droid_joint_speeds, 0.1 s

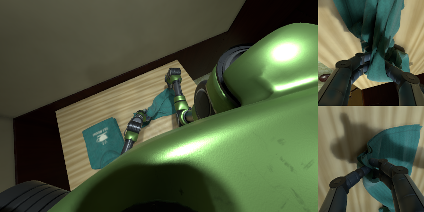R joints 24 4 90 10 -68 157, 473 -388 112, -22 1 -97, -97 6 22, 0, tips 0 -8 144, 12 4 146, -12 5 146. L joints -46 -19 105 -9 -30 -143, 338 -80 123, 5 -42 -90, 91 -34 22, 6, tips 0 19 144, 12 -4 147, -12 -4 146. Torso joints 795. Base. Camera 86 -27 975, 31 -19 -93, -52 -85 0

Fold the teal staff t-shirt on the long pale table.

[0.00, 0.00, 0.00, 0.00, 0.00, 0.00, 1.00, 0.000, 0.000, 0.000, 0.000, 0.000, 0.000, 0.000, 0.000, 0.000, -0.10, -0.01, 0.02, -0.15, -0.03, 0.18, 1.00, 0.000, 0.000, 0.000, 0.000, 0.000, 0.000, 0.000, 0.000, 0.000, 0.000, 0.000, 0.000, 0.00]
